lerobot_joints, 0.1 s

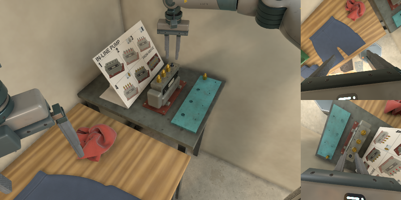R joints 104 11 -113 48 -66 84 76, 791 -129 228, 0 0 -100, 68 74 0, 33. L joints -2 122 17 118 125 -87 33, 410 438 393, 0 0 -100, 0 -100 0, 128. Torso joints 743. Base. Camera 150 325 752, 62 -31 -72, -50 -87 -5
{"right_j1.pos": 104.0, "right_j2.pos": 10.8, "right_j3.pos": -113.3, "right_j4.pos": 47.8, "right_j5.pos": -66.0, "right_j6.pos": 84.2, "right_j7.pos": 75.5, "right_grip.pos": 26, "left_j1.pos": -1.6, "left_j2.pos": 122.4, "left_j3.pos": 17.4, "left_j4.pos": 118.3, "left_j5.pos": 125.3, "left_j6.pos": -86.7, "left_j7.pos": 33.0, "left_grip.pos": 100, "t1.pos": 742.6, "forward.pos": 0.0, "left.pos": 0.0, "turn_left.pos": 0.0}

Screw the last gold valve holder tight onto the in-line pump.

{"right_j1.pos": 103.3, "right_j2.pos": 17.4, "right_j3.pos": -110.5, "right_j4.pos": 53.6, "right_j5.pos": -70.1, "right_j6.pos": 84.4, "right_j7.pos": 37.5, "right_grip.pos": 26, "left_j1.pos": -1.7, "left_j2.pos": 122.4, "left_j3.pos": 17.5, "left_j4.pos": 118.3, "left_j5.pos": 125.3, "left_j6.pos": -86.7, "left_j7.pos": 33.0, "left_grip.pos": 100, "t1.pos": 742.5, "forward.pos": 0.0, "left.pos": -0.1, "turn_left.pos": 0.0}
